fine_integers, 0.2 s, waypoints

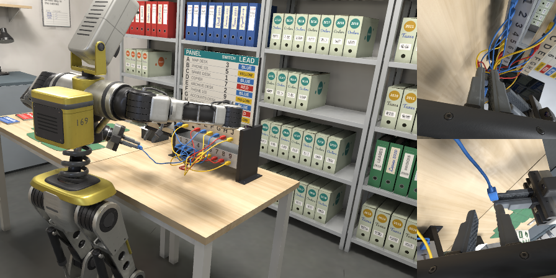R 359 -7 172, 13 63 -77, -73 59 36, 26. L 367 71 122, 58 -73 -36, 30 -22 93, 7. Base. Camera -805 -940 647, 84 46 -30, 50 -86 7
35917,-725,17158,-10000,24472,7997,2593,36650,7103,12237,18135,7424,3790,692,0,0,0

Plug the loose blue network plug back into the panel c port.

35099,1067,16196,-10646,24241,8473,2593,36649,7011,12245,18207,7505,3748,40,-5,2,0
